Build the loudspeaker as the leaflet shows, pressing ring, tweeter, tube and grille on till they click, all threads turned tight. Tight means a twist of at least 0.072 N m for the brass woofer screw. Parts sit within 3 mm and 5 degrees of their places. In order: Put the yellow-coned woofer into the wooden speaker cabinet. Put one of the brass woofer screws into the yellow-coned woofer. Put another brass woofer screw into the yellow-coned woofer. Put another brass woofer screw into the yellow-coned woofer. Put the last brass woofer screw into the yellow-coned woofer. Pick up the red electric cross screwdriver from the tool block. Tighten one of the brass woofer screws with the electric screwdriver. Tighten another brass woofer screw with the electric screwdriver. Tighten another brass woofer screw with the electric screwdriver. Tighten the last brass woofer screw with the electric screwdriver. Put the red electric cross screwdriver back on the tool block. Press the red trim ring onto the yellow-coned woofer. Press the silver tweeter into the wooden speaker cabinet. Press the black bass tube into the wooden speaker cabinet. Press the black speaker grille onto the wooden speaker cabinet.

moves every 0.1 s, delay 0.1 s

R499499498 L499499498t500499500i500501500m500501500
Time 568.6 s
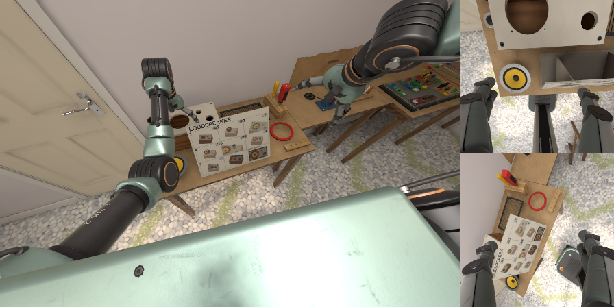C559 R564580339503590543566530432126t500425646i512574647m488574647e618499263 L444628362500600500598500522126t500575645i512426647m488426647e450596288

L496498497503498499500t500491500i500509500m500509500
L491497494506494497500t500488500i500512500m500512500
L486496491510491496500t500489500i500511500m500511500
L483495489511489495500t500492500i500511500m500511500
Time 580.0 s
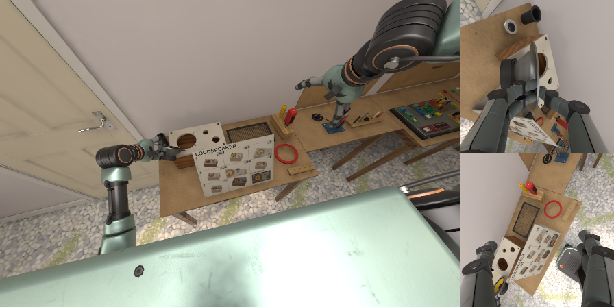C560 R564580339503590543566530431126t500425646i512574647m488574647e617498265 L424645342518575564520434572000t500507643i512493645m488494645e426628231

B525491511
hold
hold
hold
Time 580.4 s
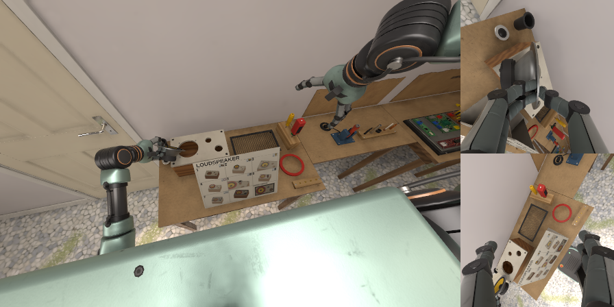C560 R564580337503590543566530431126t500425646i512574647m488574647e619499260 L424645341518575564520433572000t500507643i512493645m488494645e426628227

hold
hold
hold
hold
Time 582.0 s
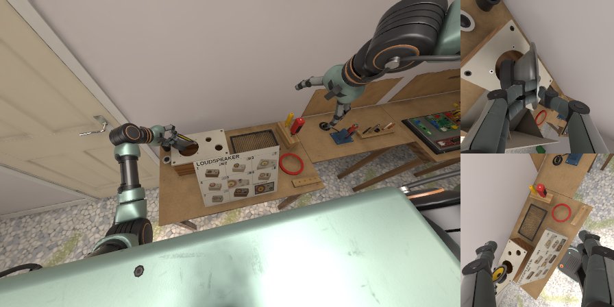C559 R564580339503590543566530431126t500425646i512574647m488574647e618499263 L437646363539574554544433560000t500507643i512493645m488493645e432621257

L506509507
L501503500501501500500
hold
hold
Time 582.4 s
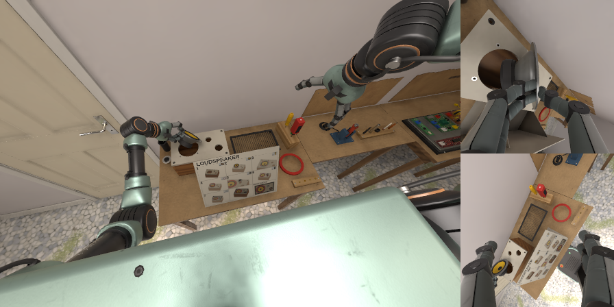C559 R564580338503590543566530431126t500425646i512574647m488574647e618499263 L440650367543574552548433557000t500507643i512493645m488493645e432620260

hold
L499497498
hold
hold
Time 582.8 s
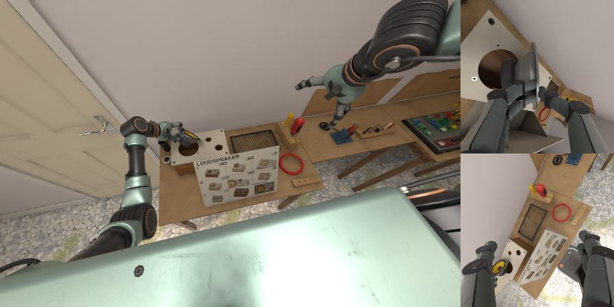C559 R564580339503590543566530431126t500425646i512574647m488574647e618499263 L440650367542574552548433557000t500507643i512493645m488493645e432620260

hold
hold
hold
L499496497
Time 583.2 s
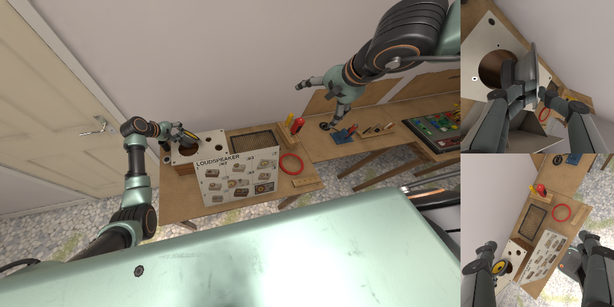C559 R564580339503590543566530431126t500425646i512574647m488574647e618499263 L440650367542574552548433557000t500507643i512493645m488493645e432620260

hold
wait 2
L498503496501500499500
L496511494501500498500
L492515490501500498500t500469475m500520490
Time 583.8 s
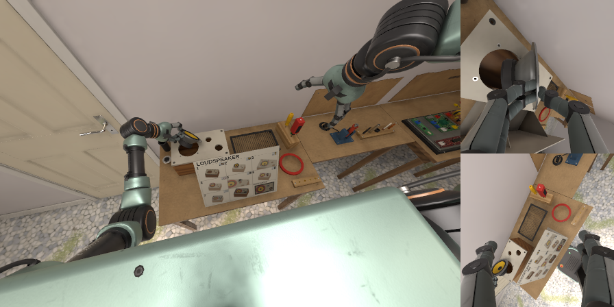C559 R564580339503590543566530431126t500425646i512574647m488574647e618499263 L439654366544574552547432557000t500507643i512492645m488493645e431621258

L489513487502500498500
L488513485503500498500
L489515484504500497500
L490515486504500497500
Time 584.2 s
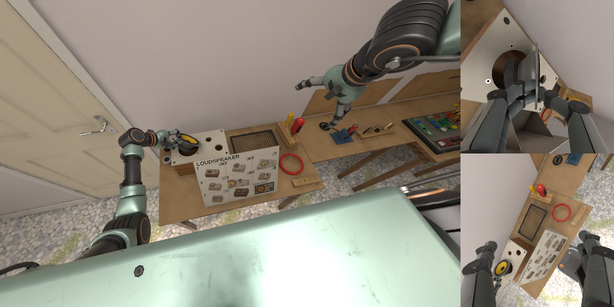C559 R564580339503590543566530431126t500425646i512574647m488574647e618499263 L435660361546570555545429554000t500506642i512492645m488493645e428623252

L490517487503500498500
L491517489503500498500
L492518489503500497500t500471478i500525487
L494517490503500497500
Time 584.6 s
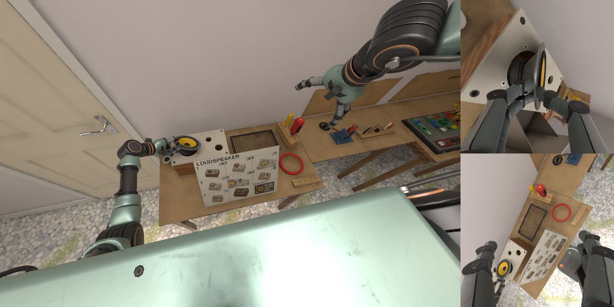C559 R564580339503590543566530431126t500425646i512574647m488574647e618499263 L431667357548567557542426551000t500504641i512491646m488492646e424624247

L494517491503500498500t500473479i500526485m500523488
L495514493503500498500
L497512495503500498500
L498511495
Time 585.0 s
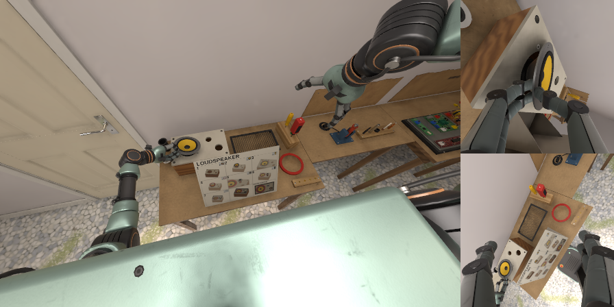C559 R564580339503590543566530431126t500425646i512574647m488574647e618499263 L430675355550563559540422548000t500503640i512491646m488491646e422625244

L498510496501500499500t500475481i500528484m500525486
L498509496501500499500
L498507497
L499504497
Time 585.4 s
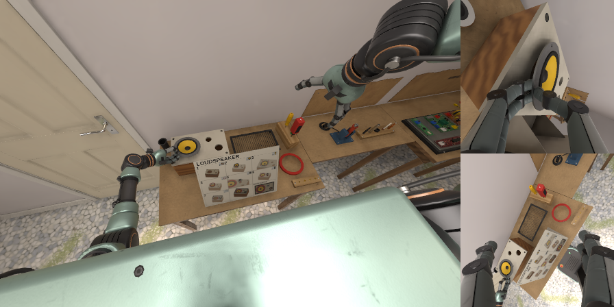C559 R564580339503590543566530431126t500425646i512574647m488574647e618499263 L429679354551561560539421547000t500502639i512491646m488491646e422624244

Lt500476483m500526486
L499501498500500500500
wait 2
L499500498500501500500
L498500499500502500500
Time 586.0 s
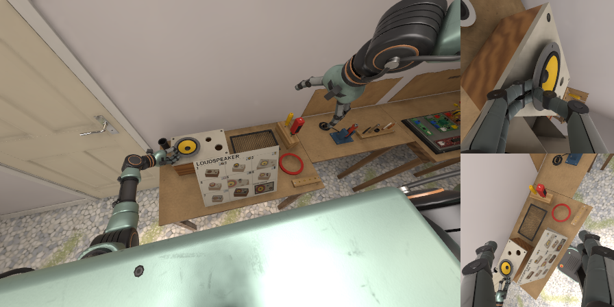C559 R564580339503590543566530431126t500425646i512574647m488574647e617499264 L429679354551561560539421547000t500502639i512491646m488491646e422624245

L498500499500503500500
L498500500501503500500t500477484i500528483m500526485
L497500500501504500500
hold
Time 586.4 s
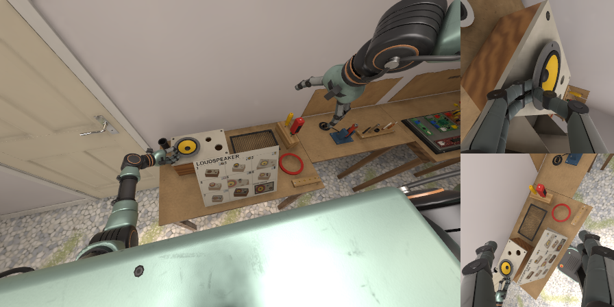C559 R564580339503590543566530431126t500425646i512574647m488574647e617498264 L428679355553561558541421546000t500502640i512491646m488491647e420623247

L498500500500502500500
hold
hold
hold
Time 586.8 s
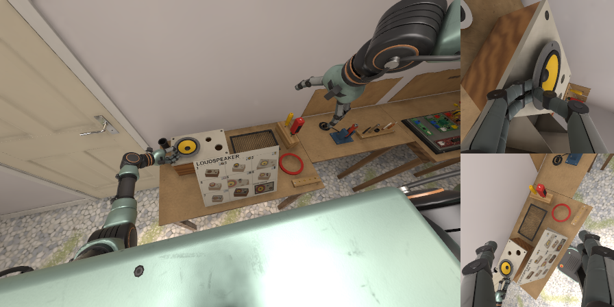C559 R564580339503590543566530431126t500425646i512574647m488574647e617498264 L428679355554562557542421545000t500502640i512491646m488491647e420623248

hold
L499500499501502499500t500478485i500529482m500527484
L498500499501503499500
L498500500500503500500
L498500500500503500500
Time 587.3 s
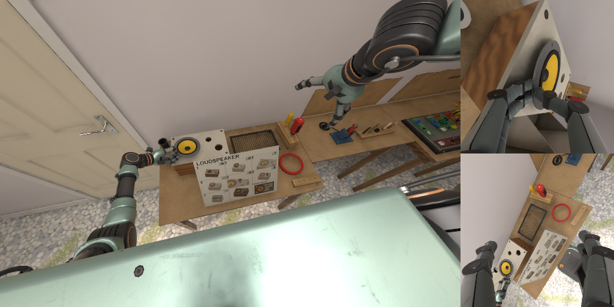C559 R564580339503590543566530431126t500425646i512574647m488574647e617498264 L428679355556562555543421544000t500503640i512491646m488491646e419622250

hold
hold
hold
Lt500478486
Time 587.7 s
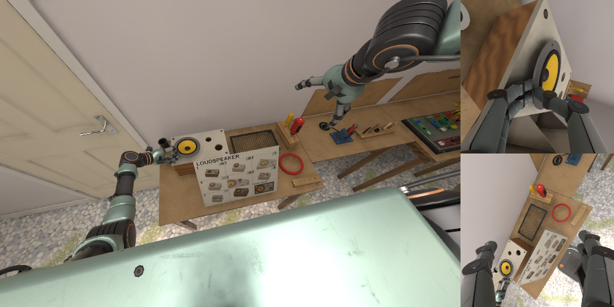C559 R564580339503590543566530431126t500425646i512574647m488574647e617498264 L428679355557562554544421543000t500503640i512491646m488491646e419622250

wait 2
Lt500488494i500516492m500515493
Lt500500499i500500501m500500501
L499499499t500501500i500498500m500498500
L499498499t500502500i500497500m500497500
L498498498t500503500i500496499m500497499
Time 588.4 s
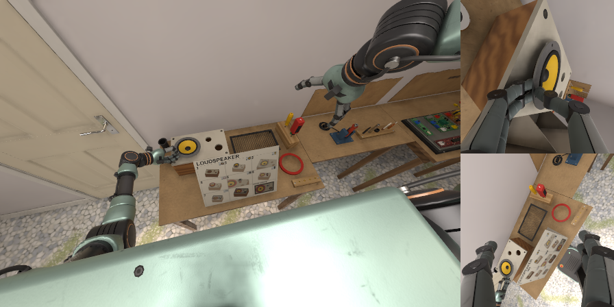C559 R564580339503590543566530431126t500425646i512574647m488574647e617498264 L428679355557561554544421543000t500505640i512489647m488489647e419622250

L497497496m500497499
L496497495t500504500i500497499m500497499
L496498495t500501500
L496498494t500499500i500498499m500498499
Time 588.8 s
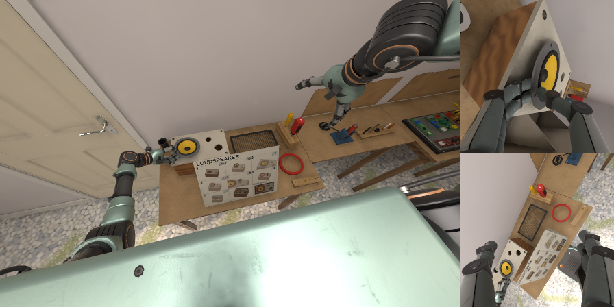C559 R564580339503590543566530431126t500425646i512574647m488574647e618499263 L427678354557561555544421543005t500508640i512486647m488486647e418622249

L495499494
L495499494
L495498494
L495496494
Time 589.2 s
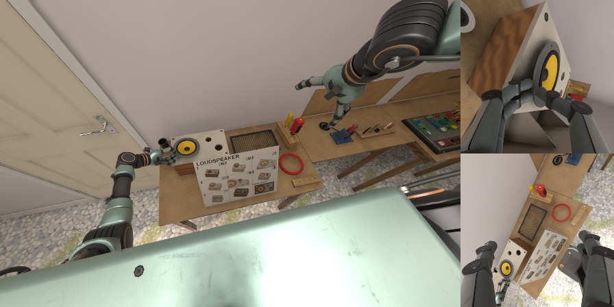C559 R564580339503590543566530431126t500425646i512574647m488574647e618499264 L425678352557561554544421543004t500507640i512485646m488485646e417622247

L495494494t500501501
L495490494t500506503i500499501m500499501
L495485494t500508504
L495481494t500508504
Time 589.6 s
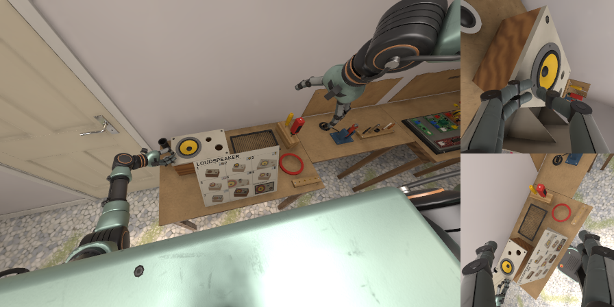C559 R564580339503590543566530431126t500425646i512574647m488574647e618498264 L423674350557561555544421543010t500511643i512484647m488484647e415623244

L495478494t500506502
L495474495t500504501
L496474495
L497478496
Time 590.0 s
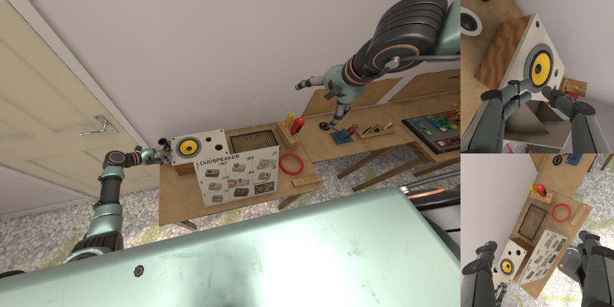C559 R564580339503590543566530431126t500425646i512574647m488574647e618499264 L422666348557561555544421543016t500517645i512483647m488483647e412622240

L498482498
L499489499
L499494499
hold
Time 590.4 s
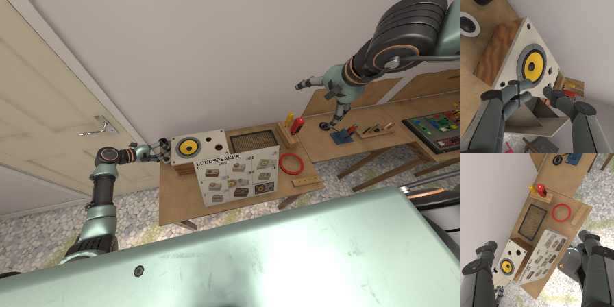C559 R564580339503590543566530431126t500425646i512574647m488574647e618498264 L421660348557561554544421543016t500517645i512484647m488483647e410622240

hold
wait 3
L501500500
hold
hold
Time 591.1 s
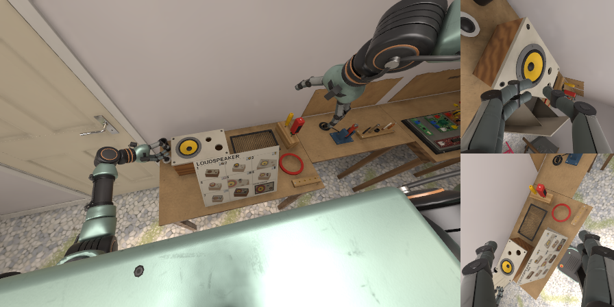C559 R564580339503590543566530431126t500425646i512574647m488574647e618499264 L421660348557561555544421543016t500517645i512484647m488483647e411622240

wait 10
R497503504499505506500t500508500i500492500m500492500
R494507511497511513500t500512500i500488500m500488500
R491511519495517520500t500511500i500489500m500489500
R489514525494522525500t500509499i500490499m500490499
